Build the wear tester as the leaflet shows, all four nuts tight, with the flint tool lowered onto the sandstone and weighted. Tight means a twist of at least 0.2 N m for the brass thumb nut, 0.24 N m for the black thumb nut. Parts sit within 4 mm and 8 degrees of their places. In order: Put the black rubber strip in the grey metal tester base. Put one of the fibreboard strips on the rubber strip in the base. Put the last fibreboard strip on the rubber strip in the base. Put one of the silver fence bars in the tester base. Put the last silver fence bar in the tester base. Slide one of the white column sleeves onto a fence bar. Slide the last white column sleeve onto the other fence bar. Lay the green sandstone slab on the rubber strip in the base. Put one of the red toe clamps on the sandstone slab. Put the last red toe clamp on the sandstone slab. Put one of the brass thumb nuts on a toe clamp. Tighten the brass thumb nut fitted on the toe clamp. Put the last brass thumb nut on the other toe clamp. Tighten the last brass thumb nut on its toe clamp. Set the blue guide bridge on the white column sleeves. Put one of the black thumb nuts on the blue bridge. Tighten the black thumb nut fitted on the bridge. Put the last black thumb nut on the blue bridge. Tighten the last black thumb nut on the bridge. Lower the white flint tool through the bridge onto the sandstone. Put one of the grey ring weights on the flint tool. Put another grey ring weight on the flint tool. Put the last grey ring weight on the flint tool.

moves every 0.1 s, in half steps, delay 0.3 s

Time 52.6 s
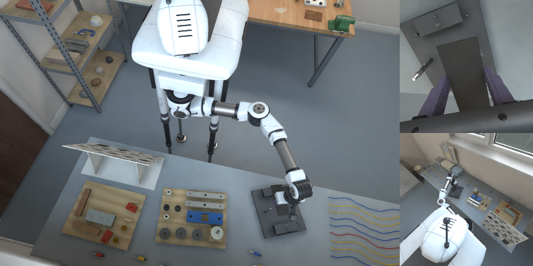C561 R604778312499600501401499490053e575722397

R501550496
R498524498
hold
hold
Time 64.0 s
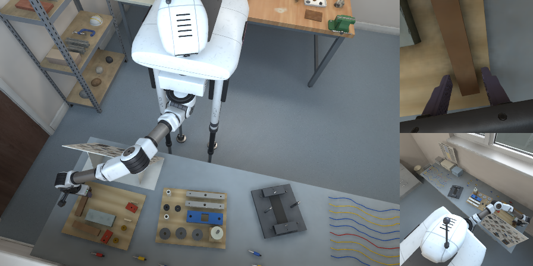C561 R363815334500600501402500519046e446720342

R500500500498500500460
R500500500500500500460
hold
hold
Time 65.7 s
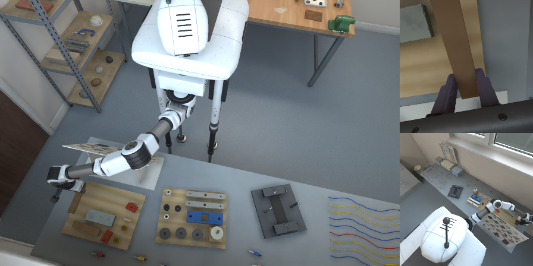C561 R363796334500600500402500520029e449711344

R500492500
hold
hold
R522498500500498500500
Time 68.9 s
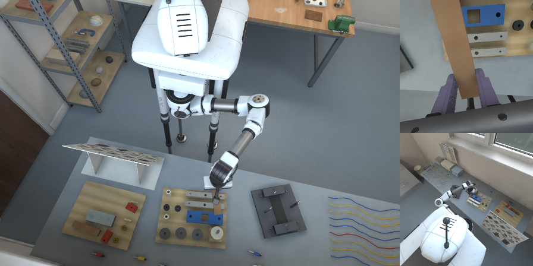C561 R530761325499600501400499493029e574712402

R635478492500494498500
R635478492500494498500
R633480491500494498500
R625480492498494498500
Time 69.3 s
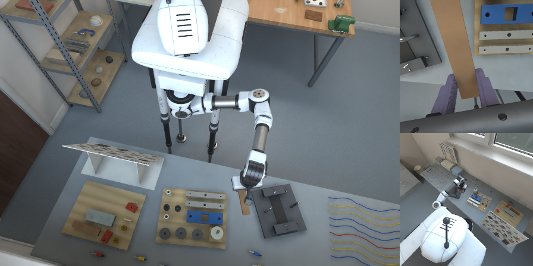C561 R558756323498600501401499489029e575713410

R610482494498494498500
R586490494500496498500
R562506494
R541546495
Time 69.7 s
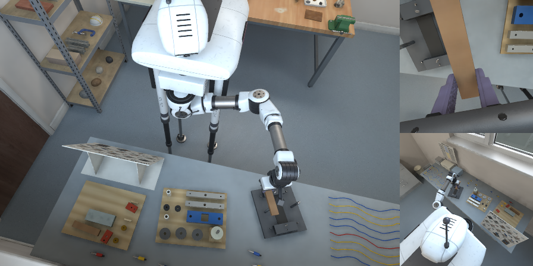C561 R585752322498600500401498484029e575713410

R531586497498498500500
R521616497
R514630498
R506636499
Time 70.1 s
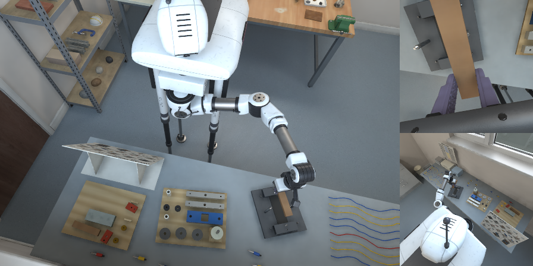C561 R597758321499600501401499483029e575715407

R504632499
R500618498
R500598500
R500570500
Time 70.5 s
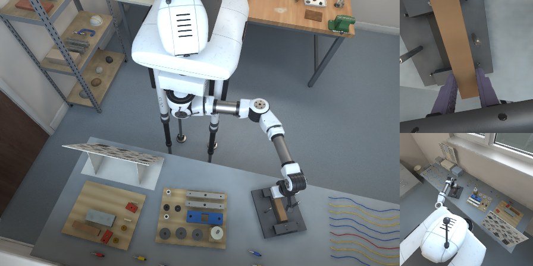C561 R600784321498600500402498482029e578728408

R500546500
R500522500
hold
hold
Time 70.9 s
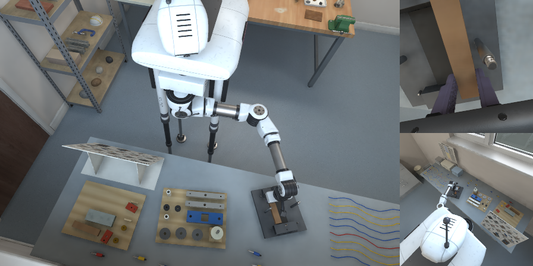C561 R600803320498600500402499482029e578738408

hold
R500500500
R498504498498500500500
R497508495494500497500
R497510495492500497500
R499512496492500499500
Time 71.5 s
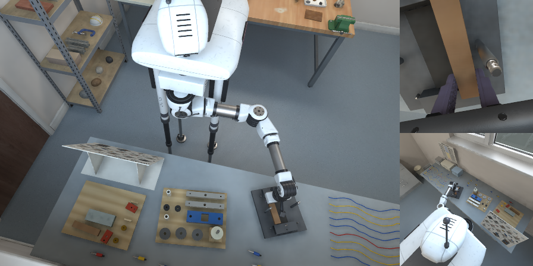C561 R600805321499600500402499482029e578739408

R500510500
R499506504
R499504506
R499502504502502500500
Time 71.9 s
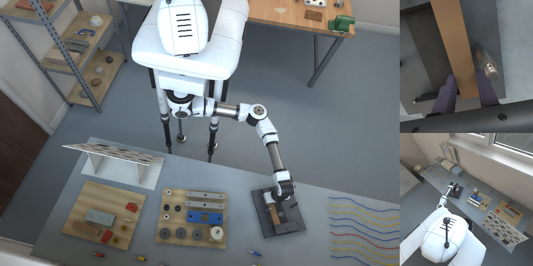C561 R599807320500600496402499482029e578741410

R500502500506502501500
R500502500508500501500
R500506500508498501500
R500508498
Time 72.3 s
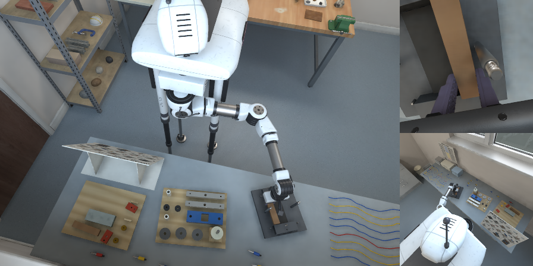C561 R599808320500600495402499483029e578741411

R500512498
R500512500
R500512500e500512502
R500510500e500512502
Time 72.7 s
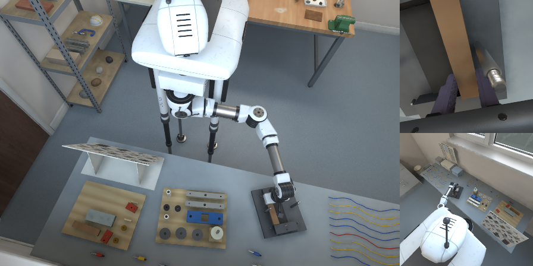C561 R599809320499600500402499482029e578741408

R500510500
R500508500
R502510500
hold
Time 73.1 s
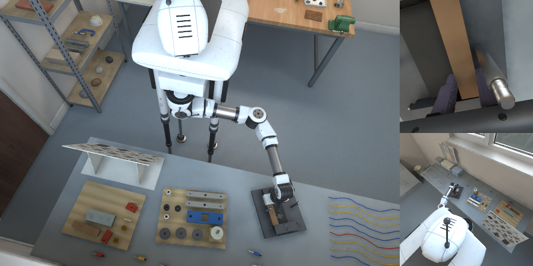C561 R599812320499600500402499482029e578743408

R502504500
hold
hold
hold
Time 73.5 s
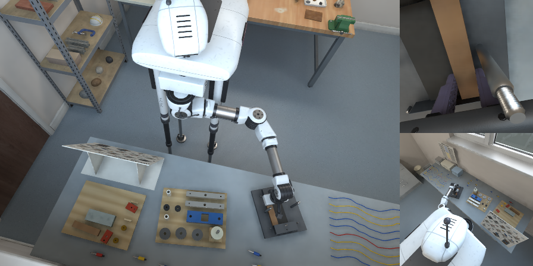C561 R600813320499600500402499482029e578744408

R500500500500502500514
R500500500500500500509
R500500500500500500500
hold
hold
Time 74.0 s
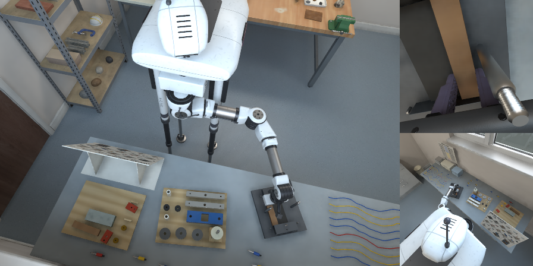C561 R600813320499600500402499483029e578744408

hold
R500488500
R498462500
R490428498500502500500
R474398496500506500500
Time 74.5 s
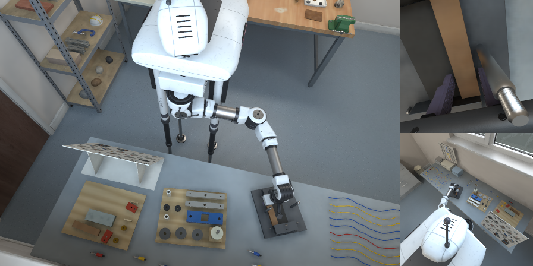C561 R600813320499600500402499483038e578744407

R449390492500514500500
R419402487500522500500
R393428485500530500500
R373458481500536502500
